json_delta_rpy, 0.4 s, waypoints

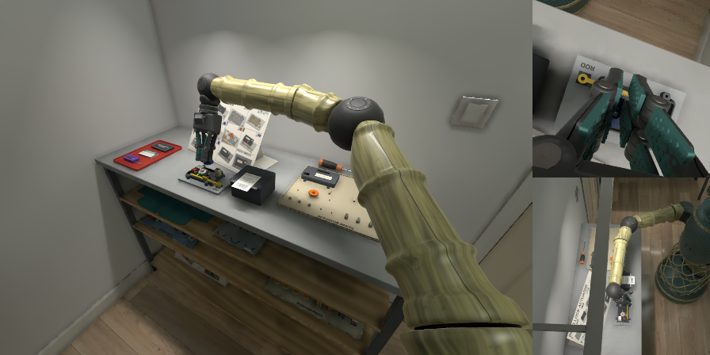R 856 80 120, -30 21 -93, 59 81 -1, 9. Base. Camera 138 -14 490, 82 -15 -55, -17 -98 0

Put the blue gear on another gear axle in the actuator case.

{"arm": {"position": {"x": 4.5, "y": 4.6, "z": -37.4}, "rotation": {"roll": 0.4, "pitch": -0.4, "yaw": -0.3}, "grip": 0.00}}
